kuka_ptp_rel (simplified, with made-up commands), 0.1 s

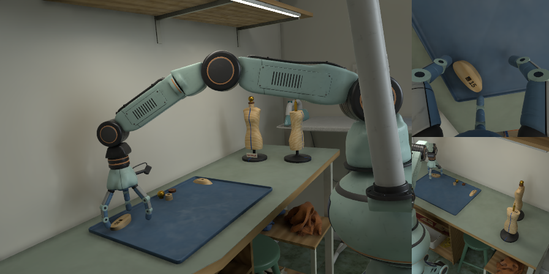R joints -29 62 51 -4 62 -108, 561 323 36, -4 -1 -100, -75 66 2, 114, tips 0 -65 147, 56 32 147, -57 33 147. Torso joints 265. Base. Camera -167 889 419, 58 -79 -19, -81 -58 -9

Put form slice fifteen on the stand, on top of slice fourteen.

PTP_REL {A1 0.07, A2 0.35, A3 0.02, A4 0.00, A5 -0.37, A6 -0.05}
GRIP(114.3)
